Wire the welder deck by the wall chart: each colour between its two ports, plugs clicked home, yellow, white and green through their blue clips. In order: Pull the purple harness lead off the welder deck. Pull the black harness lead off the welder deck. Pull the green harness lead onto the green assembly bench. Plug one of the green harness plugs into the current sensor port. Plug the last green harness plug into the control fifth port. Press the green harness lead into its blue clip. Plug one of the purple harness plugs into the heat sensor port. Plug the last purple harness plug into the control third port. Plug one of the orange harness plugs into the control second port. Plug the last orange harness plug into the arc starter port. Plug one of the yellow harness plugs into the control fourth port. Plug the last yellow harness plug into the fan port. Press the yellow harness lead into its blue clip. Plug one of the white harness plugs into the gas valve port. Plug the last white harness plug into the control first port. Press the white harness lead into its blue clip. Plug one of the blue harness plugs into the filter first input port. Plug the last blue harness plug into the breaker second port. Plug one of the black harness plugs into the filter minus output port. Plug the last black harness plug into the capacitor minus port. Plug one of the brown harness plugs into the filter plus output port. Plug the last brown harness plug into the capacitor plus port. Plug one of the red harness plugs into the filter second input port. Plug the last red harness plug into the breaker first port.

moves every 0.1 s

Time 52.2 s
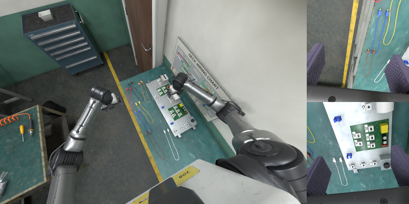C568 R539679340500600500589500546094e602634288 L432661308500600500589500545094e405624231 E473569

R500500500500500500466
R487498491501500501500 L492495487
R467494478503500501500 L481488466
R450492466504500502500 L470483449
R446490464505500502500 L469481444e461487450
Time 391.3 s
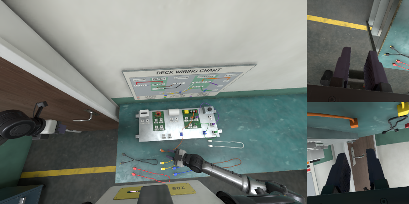C569 R527695231418553522474500404028e631629196 L388631261500600500600500508024e353561191 E496569

R501500500500500500500
hold
hold
R492505503500501500500
R484511505500502500500
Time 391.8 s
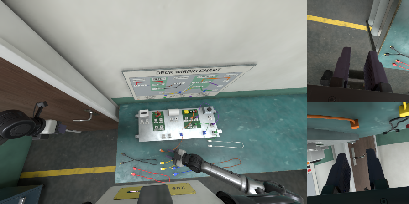C569 R526696232418553523473500404028e630630196 L388631261500600500600500508024e353561191 E496569

R478518507500503500500
R479523507500503500500
R484523506500503500500
R490520503
R496515501
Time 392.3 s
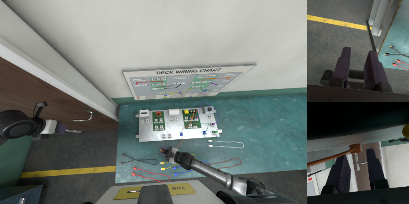C569 R517706234419553526469500405028e619639195 L388631261500600500600500508024e353561191 E496569

R499511501
R500506500
hold
R500503499500501499500
hold
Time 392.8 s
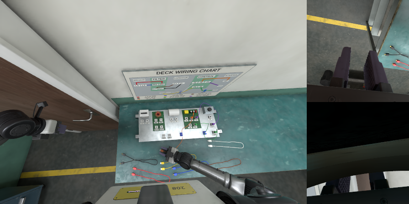C569 R517708235419553527468500405028e618640195 L388631261500600500600500508024e353561191 E496569

hold
R500503499499500499472
hold
R500503499500500500500
hold
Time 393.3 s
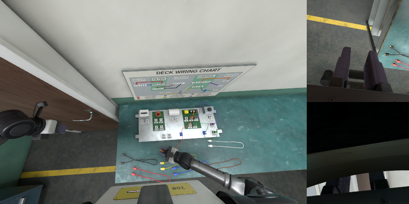C569 R517708235419553527468500405028e618640195 L388631261500600500600500508024e353561191 E496569

hold
hold
hold
hold
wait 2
R499495500499497497500
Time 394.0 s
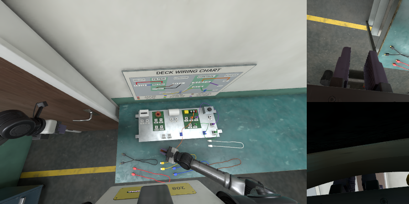C569 R517708234419552527468500405013e618640195 L388631261500600500600500508024e353561191 E496569

R500485501498494494500
R502472502497489491500
R506464502497483489500e520488525
R511459504499475488500e527484548
R517459504500470488500
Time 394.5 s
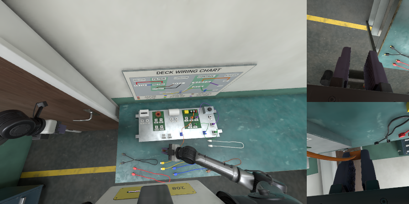C569 R519694235425566507492500400013e625636204 L388631261500600500600500508024e353561191 E496569

R521461503500467489500
R522465502501466490500
R523468504502465491500
R524470505503465492500
R526472507503465493500
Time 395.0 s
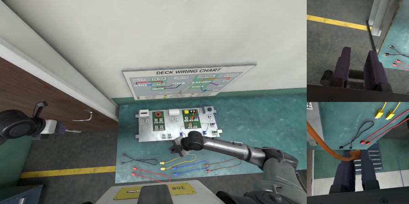C569 R532675238449579468554501416013e633625230 L388631261500600500600500508024e353561191 E496569

R527475509504466493500
R529476511505465494500
R530478512506465495500
R532480513506465496500
R533481515507466496500
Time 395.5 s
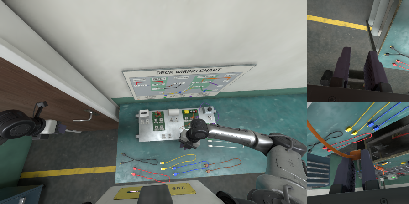C569 R547663244481587455593501463013e635616245 L388631261500600500600500508024e353561191 E496569

R534483517507466497500
R535484519507465498500
R536484522508465499500
R537484526508466500500
R538483532508467501500
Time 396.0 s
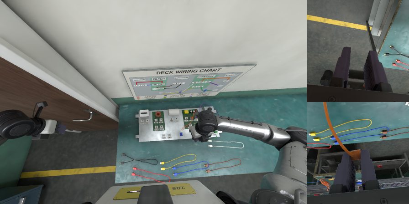C569 R566654256508593465597500523013e639604249 L388631261500600500600500508024e353561191 E496569

R538482537508467502500
R535482544508471503500
R532484549507476504500
R529486553506482504500
R529489553506486504500
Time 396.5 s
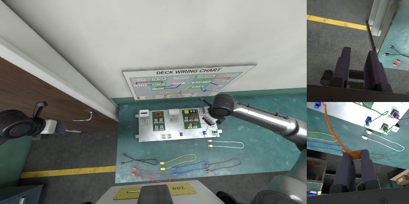C569 R582646280514597482578501562013e646591248 L388631261500600500600500508024e353561191 E496569

R537492546507488505500
R547496536508489506500
R556501519508491507500
R559508506509494508500
R551524496510498509500
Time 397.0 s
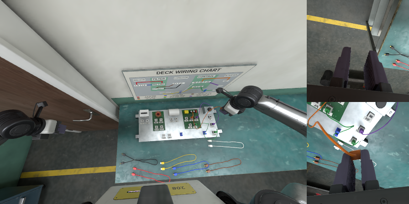C569 R608647293503600497568500574013e653578235 L388631261500600500600500508024e353561190 E496569

R537540492510501510500
R516552493510505510500
R500557495510510509500
R493559497512516510500
R496556499515522511500
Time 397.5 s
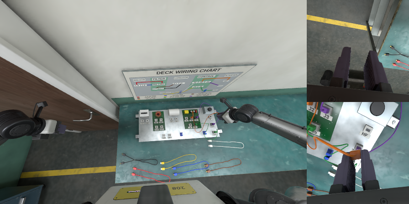C569 R614673291487598517579499561013e655578228 L388631261500600500600500508024e353561191 E496569

R502547501516526510500
R505539503516527509500
R505532504515525507500
R504529505513525505500
R502524507511522504500
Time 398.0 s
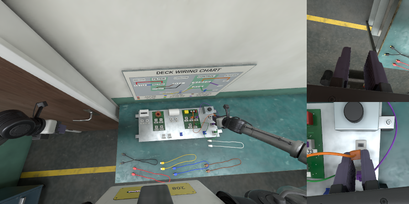C569 R617690293489589545597499525013e653589227 L388631261500600500600500508024e353561191 E496569

R501519508508518502500
R501512505504511501500
hold
hold
R500500500
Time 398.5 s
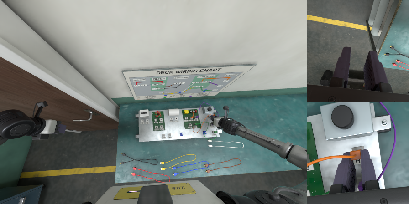C569 R617696295496585553600500508013e651596225 L388631261500600500600500508024e353561191 E496569

hold
hold
R500505500
R499510500
R499511500
R499509500
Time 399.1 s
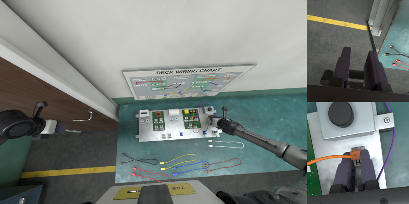C569 R617699295496585552600500508013e650599226 L388631261500600500600500508024e353561191 E496569

R500506500
R500506500
R500506500
R500506500
R499506500
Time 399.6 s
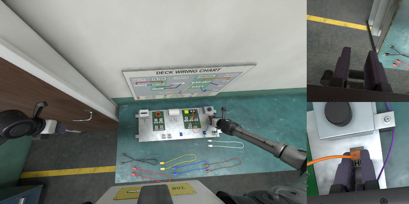C569 R617701295495585553600500508013e649601225 L388631261500600500600500508024e353561191 E496569

hold
hold
R499509500
R499512500
R499512500
R499508500
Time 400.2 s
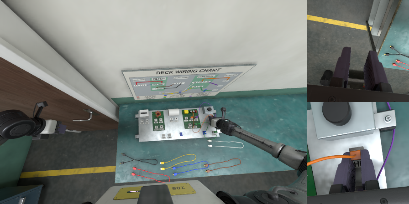C569 R617702295495584553600500508013e648602225 L388631261500600500600500508024e353561191 E496569

R499504500499501500500
R499500500
R499499500
hold
hold
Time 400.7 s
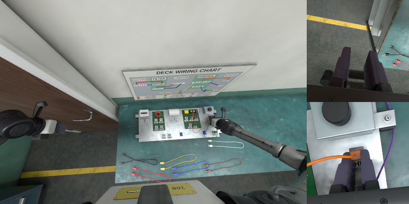C569 R617702295496585553600500507013e649602225 L388631261500600500600500508024e353561191 E496569

R499499500500500500515
hold
hold
hold
hold
hold
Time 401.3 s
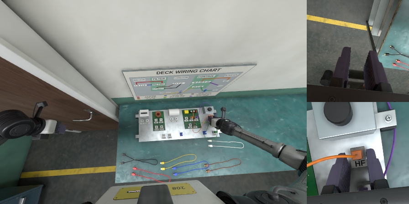C569 R617702295496585553600500507028e649602225 L388631261500600500600500508024e353561191 E496569

R501496498
R501490494
R500481489499501500500
R498473485497503500500
R495465482494506500500
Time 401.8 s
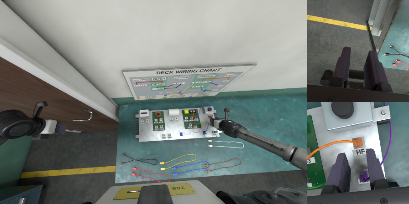C569 R616692290498586550600500504028e652595224 L388631261500600500600500508024e353561191 E496569

R490460480489511500500
R479463476484516501500
R466471470480520503500
R456482464477522505500
R451489462477523506500
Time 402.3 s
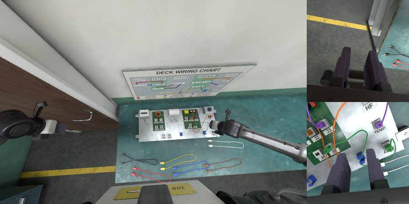C569 R602677275505598520596500472028e654586225 L388631261500600500600500508024e353561191 E496569

R450494462478523508500
R449497463479523510500
R450499462479522512500e491524507
R450500462481522513500
R451501462483522514500
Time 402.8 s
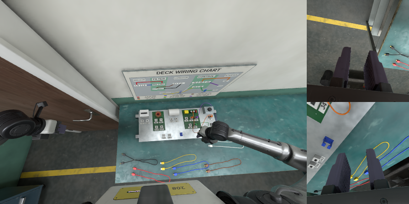C569 R579676257491599488580500440028e650598227 L388631261500600500600500508024e353561191 E496569

R451501460483522515500
R452502460485521516500
R453502460487521517500
R454504460488521518500
R455505460490520519500
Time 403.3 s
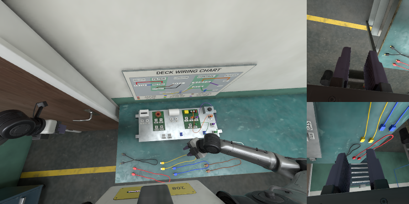C569 R555677236456586473552500414028e646608221 L388631261500600500600500508024e353561191 E496569

R455509460492520519500
R455514460493521520500
R458522465494520520500
R464530472496519519500
R472533482498516515500
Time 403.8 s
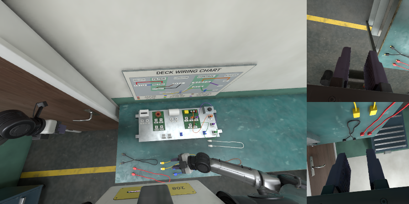C569 R532688216421560487516500401028e639620206 L388631261500600500600500508024e353561191 E496569

R481530490499511511500e485520503
R490522497500506507500
R498511501500503502500
R500503499500501500500
hold
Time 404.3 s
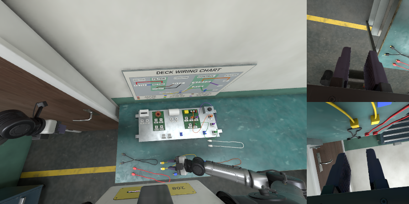C569 R528695214415553494507500400028e635626207 L388631261500600500600500508024e353561191 E496569

hold
R492505500
R484511499500499500500
R478518498
R480522500500499500500
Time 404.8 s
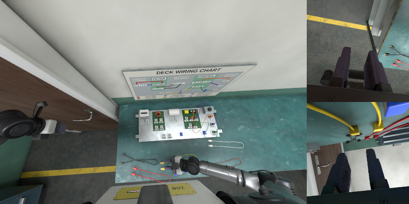C569 R521700214415553493508500400028e630631206 L388631261500600500600500508024e353561191 E496569

R485523499
R490520500500499500500
R495515500
R500511500
R501506500
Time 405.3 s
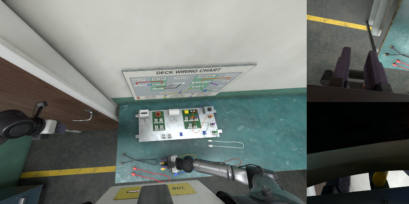C569 R518708214415552492509500400028e624637210 L388631261500600500600500508024e353561191 E496569

hold
hold
R501503499500500499472
hold
hold
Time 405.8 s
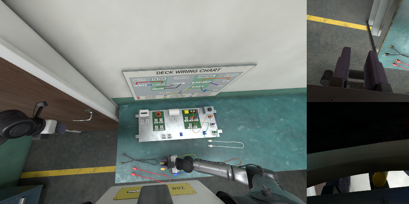C569 R518708214415553492509500400028e624637210 L388631261500600500600500508024e353561191 E496569

hold
hold
hold
hold
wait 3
R499495500500499498500
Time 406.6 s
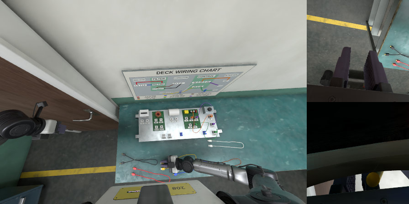C569 R518708214415553492509500400013e624637210 L388631261500600500600500508024e353561191 E496569

R497486501500497495500
R497475501501493493500
R499468504502488491500
R501463508503479489500
R502461509504472488500
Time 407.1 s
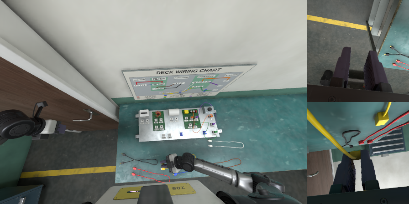C569 R517697215424562482523500403013e625636204 L388631261500600500600500508024e353561191 E496569

R504463510505468489500e496504547
R506467509505467491500
R507473510505466493500
R508477510505465494500
R509480511505465495500
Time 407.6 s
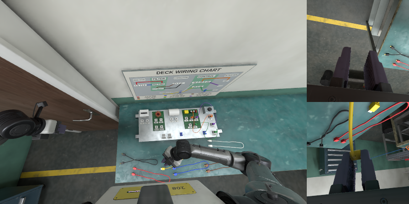C569 R520679220458577452576501435013e620639227 L388631261500600500600500508024e353561191 E496569

R511482512505465495500
R512485513506464497500
R512487513506464498500
R513490513506465498500
R514491514506465499500
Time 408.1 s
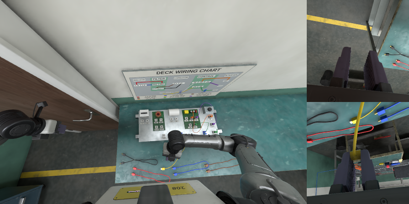C569 R526672227491584447599500484013e610638247 L388631261500600500600500508024e353561191 E496569

R515493516505465500500e487488535
R515494516505465501500e489480541
R516495517506465502500e491473545
R518496518506465502500e494471540
R520497520506466503500e500474528
